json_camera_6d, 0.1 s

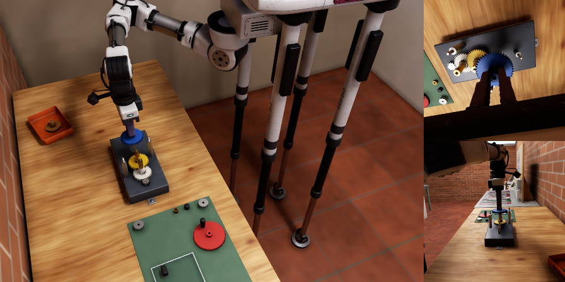R -246 -34 1185, -1 69 72, -39 -67 64, 15. Base. Camera 1850, 1 -69 -73
{"arm": {"position": [-0.246, -0.034, 1.185], "rotation": [-0.922, 0.274, -0.275, -0.388, -0.666, 0.637], "gripper": 0.015}, "base": [0.000, 0.000, 0.000]}

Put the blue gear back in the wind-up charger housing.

{"arm": {"position": [-0.247, -0.028, 1.192], "rotation": [-0.921, 0.276, -0.274, -0.389, -0.668, 0.634], "gripper": 0.000}, "base": [0.000, 0.000, 0.000]}
